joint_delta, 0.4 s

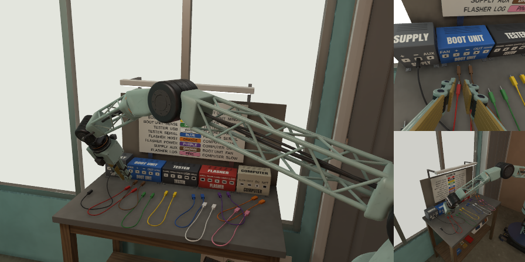R joints 26 74 43 141 -63 -79, 935 -658 76, -18 -54 -82, -95 31 0, 21. Torso joints 149. Camera 386 554 694, 16 -94 -28, -98 -18 4

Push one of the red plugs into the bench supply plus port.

R500524493494513513500
